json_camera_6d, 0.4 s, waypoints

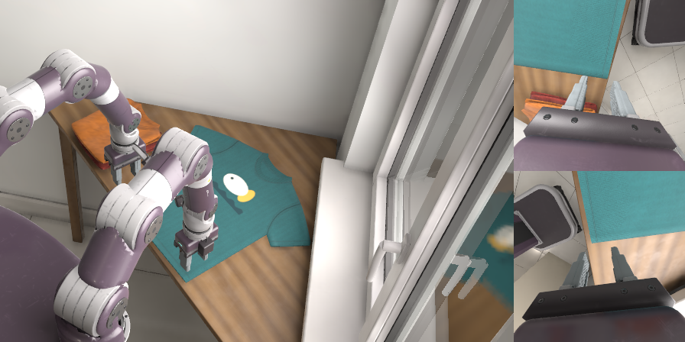R -153 215 1783, -13 64 76, 75 -44 50, 43. L -343 13 1921, -11 64 76, -79 41 -46, 43. Base. Camera 1604, 12 -64 -76
{"right": {"position": [-0.153, 0.215, 1.783], "rotation": [-0.655, -0.626, 0.422, 0.745, -0.443, 0.498], "gripper": 0.043}, "left": {"position": [-0.343, 0.013, 1.921], "rotation": [0.606, 0.653, -0.454, -0.787, 0.411, -0.460], "gripper": 0.043}, "base": [0.000, 0.000, 0.000]}

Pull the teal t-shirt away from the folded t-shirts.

{"right": {"position": [-0.155, 0.213, 1.787], "rotation": [-0.633, -0.640, 0.437, 0.765, -0.429, 0.480], "gripper": 0.043}, "left": {"position": [-0.344, 0.011, 1.925], "rotation": [0.621, 0.648, -0.441, -0.776, 0.426, -0.466], "gripper": 0.043}, "base": [0.000, 0.000, 0.000]}
